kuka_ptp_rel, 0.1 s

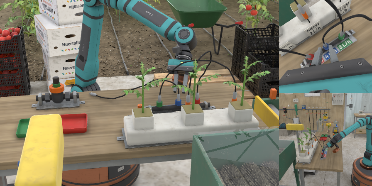R joints -53 8 99 -47 57 -95, 619 516 78, 70 -10 -71, -17 -99 -3, 23. Camera 1975 479 705, -90 -8 -43, -9 100 -1

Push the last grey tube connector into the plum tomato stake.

PTP_REL {A1 -0.14, A2 -0.15, A3 -0.17, A4 0.97, A5 0.35, A6 6.61}
GRIP(31.8)
